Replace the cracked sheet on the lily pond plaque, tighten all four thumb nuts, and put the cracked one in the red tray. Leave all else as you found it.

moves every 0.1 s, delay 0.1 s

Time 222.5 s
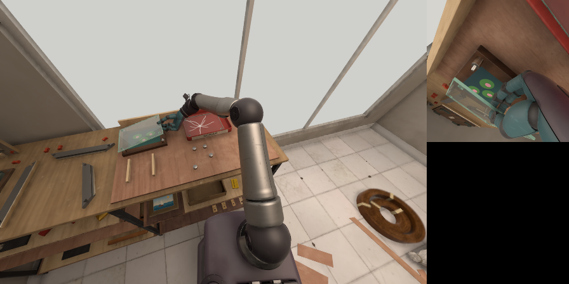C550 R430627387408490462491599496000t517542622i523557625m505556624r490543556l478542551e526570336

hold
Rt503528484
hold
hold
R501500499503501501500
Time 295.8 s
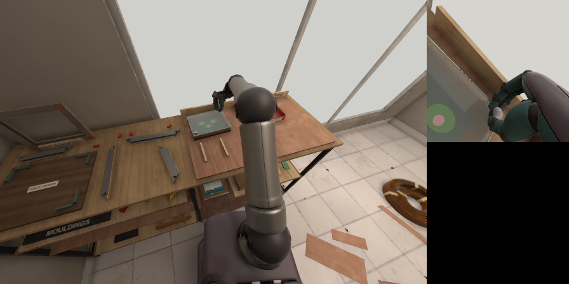C550 R509636429500600498453502588010t514534623i523556624m506561625r490540559l479539553e526555324

R502499499501570499500m499485493l500501499e406523479
R502498500501571499500t503522491i498489495r499501499
R502497499502572498500
R501497500501574498500i498488495r500501499l500501499
R500497499501574497500
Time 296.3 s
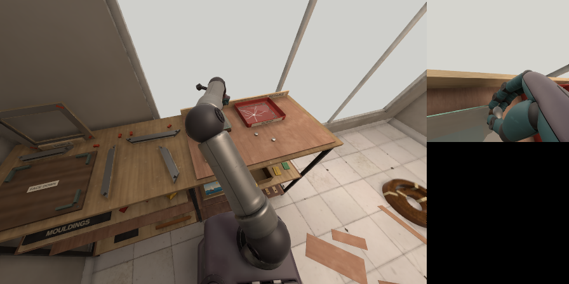C550 R509636429498600498543502590009t516534623i523556624m505560625r490541557l479540552e495562317

R499497499501564497500
R499498498501550497500t501519493i498491497m500488495r500501499
R500498498501533498500t500508498i499497499m501495498
R500498497t500499500i500501500m500500499r500499500
R500496498500502500500t500497500i500503500m500502499r500499501
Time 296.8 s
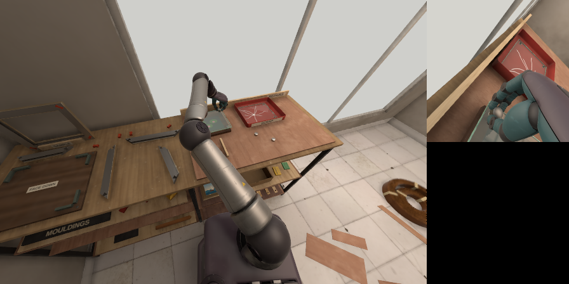C550 R509635429500600500592500540010t516534623i523557625m505562625r490542556l478541551e486583325

R500495498500488500500t500495500i500504500m499503500
R500495498499468500500t500489501i500511500m500508500r500499502l500498502e491475478
R500496498499449500500t499491501i500513500m501509500r499501504l500498505e497457469
R501498498500436500500i500509500m502505500r499500505l500499504e513443469
R502499497500430500500i500503500r500499503l500500503
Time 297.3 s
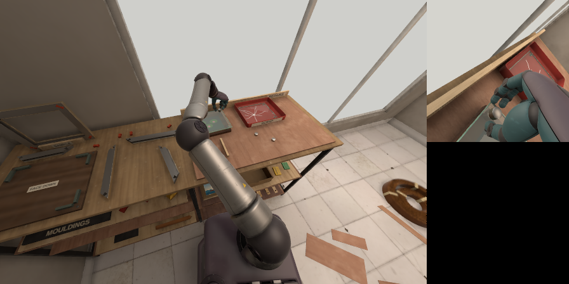C550 R509634429500600499575501566032t515524624i523570625m505571625r490541560l478539554e485578322

R502500497501428500500m501499500r500500502
R502500497501429500500r500500502l501500502
R501498498502429501500r500500502
R500496499502430501500r500500502e590477518
R500494499503429502500r500500502l500500502e584495525
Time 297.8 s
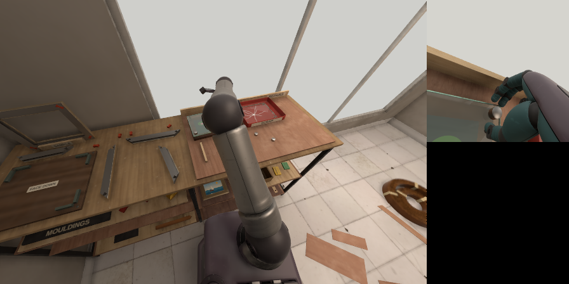C550 R509636428501600497493503600033t515523624i523571625m506571625r490541564l479540557e506556318

R501493500503427502500r500500502
R502494501502426503500
R502496501502427503500l500500501
R503498501501431503500t500505500i500495500m500494500
R505500500501443502500t500511500i500489500m500489500
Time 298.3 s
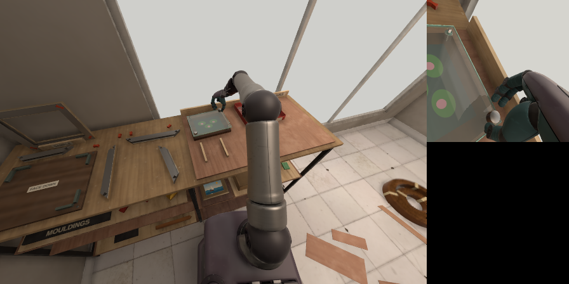C550 R508635429502600499415502552033t515523624i523571625m506571625r490541566l478539559e533561330

R505502499500457502500t500508500i500492500m500493500
R504502498500473501500t500505499i500502500m500501499l501500499
Rt501513495i499501498m500499497r500500497l501500498
Rt502521492i499495497m499494496l501500497
R501500498t502522491i499492497m499492496r500500497
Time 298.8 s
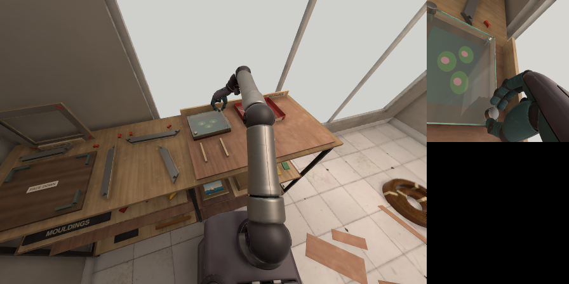C550 R509635429501600500400501508018t516531623i523564624m506563623r490541564l479539558e538580342

Rt503520493i499490498m500491497r500500497l501500498
Rt503519493l500500498
R499499498499501500500t503519493i499489497m500491498r500500497l500500498
R500500498499508500500t503521492i499488497m500490497r500500497l500500498
R499500498499518500500t503522492l500501498
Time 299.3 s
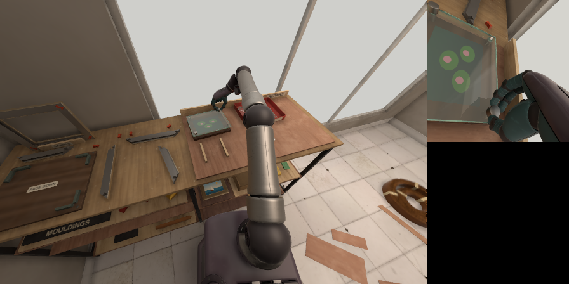C550 R509635429500600500400500507011t515535622i524562624m506560623r490540560l479540555e538581342

R499500497500534500500t503523491r500501497l500501498
R499500497500548500500e486439462
R499500497500561500500
R500500497500569500500t505524490m499491496r500501499l500501499
R500501497500573500500
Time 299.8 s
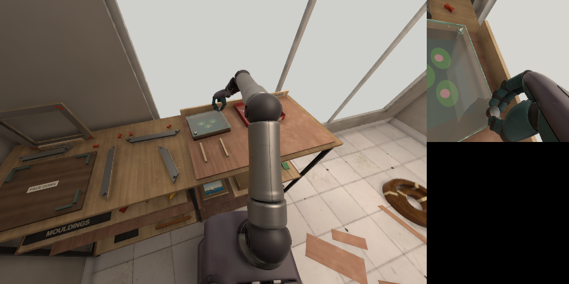C550 R509635429501600499417501555011t514534623i524560624m507559623r490541557l478541552e535565333

R500501497501573500500
R500501497501572500500r499501499e419492467
R500501498501571500500
R499501498501571500500
R499500499502571499500t505523491i497489496
